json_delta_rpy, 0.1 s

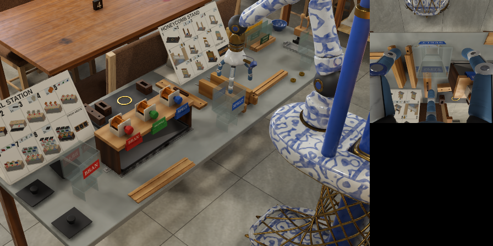R 440 59 248, 1 -1 -100, 50 87 -1, 131, tips 0 -74 147, 64 36 147, -64 37 147. Base. Camera -552 1428 1342, 53 -58 -62, -73 -68 1

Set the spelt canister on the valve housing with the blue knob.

{"arm": {"position": {"x": 2.2, "y": 0.6, "z": -9.0}}}
